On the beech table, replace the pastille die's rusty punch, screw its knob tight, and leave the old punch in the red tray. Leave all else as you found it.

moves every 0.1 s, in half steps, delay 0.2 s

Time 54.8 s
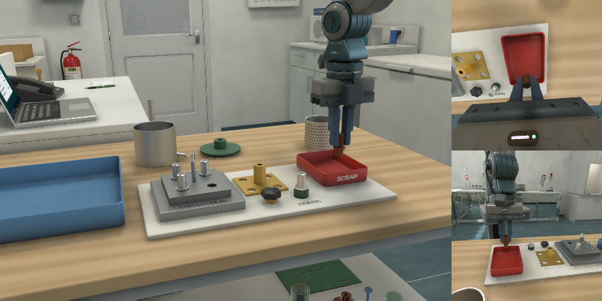C519 R554565442500600500596500527014e592452384

R500532500
R500536500
R501534498
R500526500
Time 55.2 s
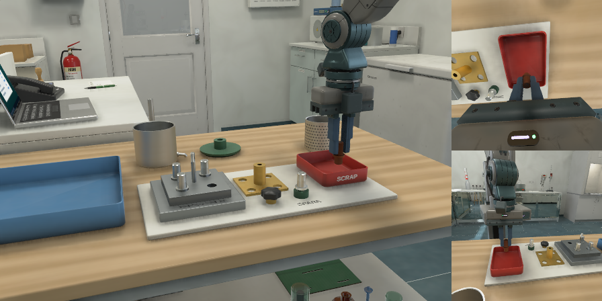C519 R554570443500600500596500527014e591454385

R500518500
R500512500
R500506500
hold
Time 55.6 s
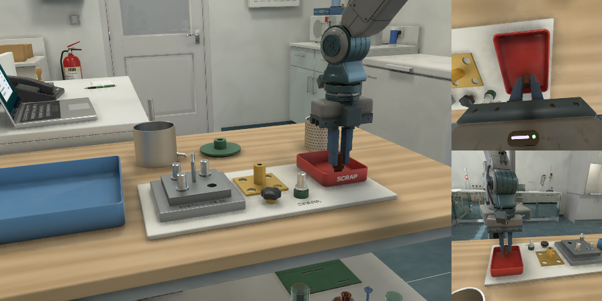C519 R554575443500600500596500527014e590457388

hold
R500500500500500500519
hold
hold
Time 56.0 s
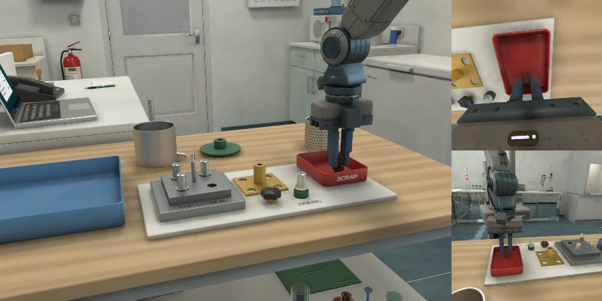C519 R554576443500600500596500527015e590458388

hold
R500496500
R500488500
R500478500
R500468500e513486488
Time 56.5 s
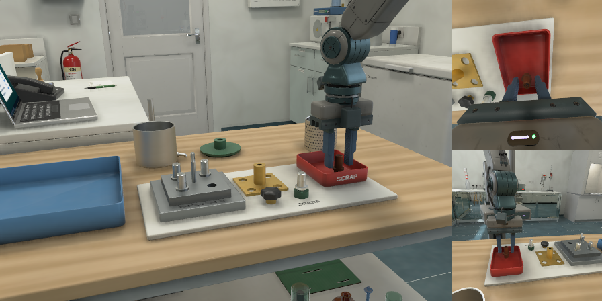C519 R554575443500600500596500527033e590457388

R495460496
R487456488
R472462474
R456476461
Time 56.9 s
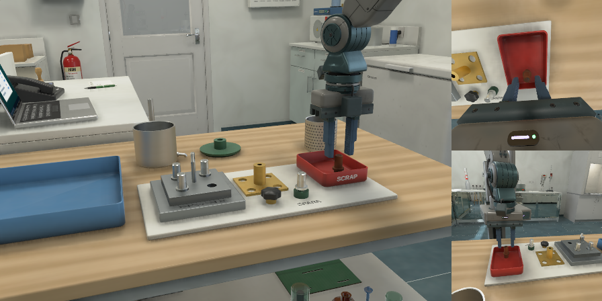C519 R554569442500600500596500527033e592454386

R446492452
R443502449
R447506450
R456506461
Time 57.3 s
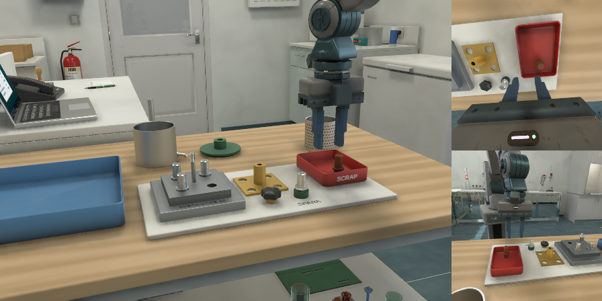C519 R546563434500600500596500527033e588450380

R465506469
R473506476
R481504482
R487502488
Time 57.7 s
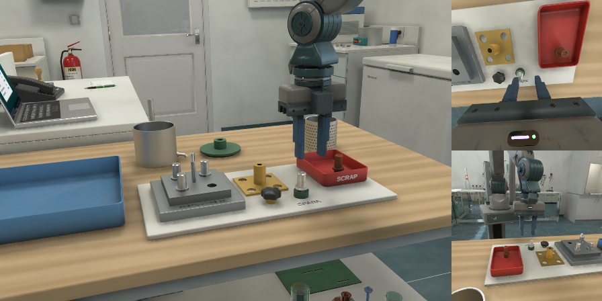C519 R536565425500600500596500527033e582449377

R493502495
hold
R498500499
hold
